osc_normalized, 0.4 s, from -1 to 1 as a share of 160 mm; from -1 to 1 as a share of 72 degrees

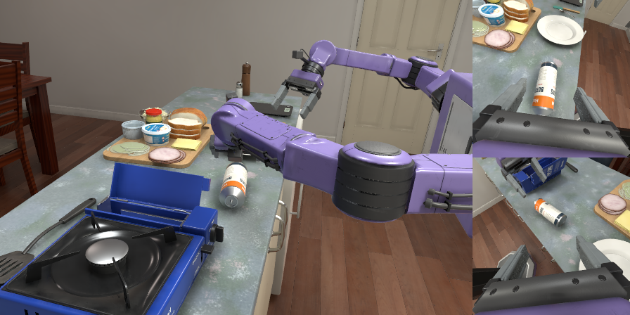R 497 -300 209, 38 59 -72, 86 -52 3, 94. L 599 -55 150, 10 -76 -64, -99 -13 0, 94. Camera 432 823 522, 17 -90 -39, -98 -21 5

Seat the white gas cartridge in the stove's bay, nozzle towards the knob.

[0.000, 0.000, 0.000, 0.000, 0.000, 0.000, -1.00, 0.013, -0.127, -0.181, 0.138, -0.029, 0.009, -0.83]
